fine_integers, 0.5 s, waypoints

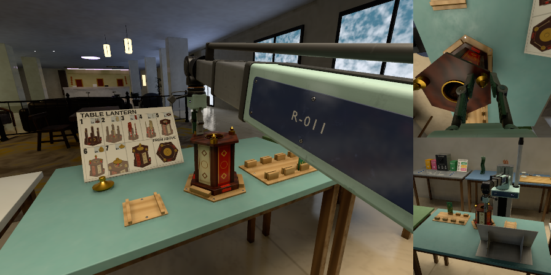R 754 -64 204, -1 0 -100, 100 -2 -1, 33. Camera 102 209 365, 87 -42 -26, -43 -90 -2
75443,-6402,20356,-22372,-21988,43,3303

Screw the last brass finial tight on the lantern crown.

75453,-6412,20354,-5457,-30913,79,3306
